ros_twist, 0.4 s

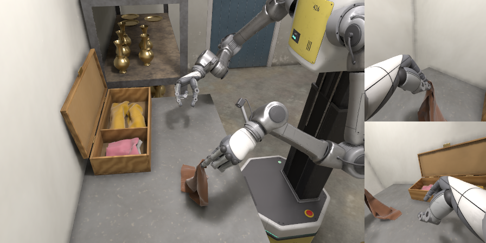R 586 49 151, 6 76 -64, 98 7 16, 21, tips 14 25 134, 16 77 135, 7 47 80, -11 43 72. L 581 420 190, 69 -10 -72, -44 -84 -31, 0, tips 17 -43 135, 18 -57 136, 7 -48 68, -11 -47 60. Base. Camera 710 925 742, -9 -78 -61, -99 12 0

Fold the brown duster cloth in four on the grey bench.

right_twist: {linear: {x: -0.011, y: -0.002, z: -0.013}, angular: {x: -0.14, y: -0.03, z: 0.01}}
right_gripper: {position: 0.021}
right_thumb: {thumb_x: 0.000, thumb_y: 0.000, thumb_z: 0.000}
right_index: {index_x: 0.000, index_y: 0.000, index_z: 0.000}
right_middle: {middle_x: 0.000, middle_y: 0.000, middle_z: 0.000}
right_ring: {ring_x: 0.000, ring_y: 0.000, ring_z: 0.000}
left_twist: {linear: {x: -0.002, y: 0.040, z: -0.043}, angular: {x: 0.01, y: 0.02, z: -0.23}}
left_gripper: {position: 0.000}
left_thumb: {thumb_x: 0.000, thumb_y: 0.000, thumb_z: 0.000}
left_index: {index_x: 0.000, index_y: 0.000, index_z: 0.000}
left_middle: {middle_x: 0.000, middle_y: 0.000, middle_z: 0.000}
left_ring: {ring_x: 0.000, ring_y: 0.000, ring_z: 0.000}
cmd_vel: {linear: {x: 0.000, y: 0.000}, angular: {z: 0.000}}
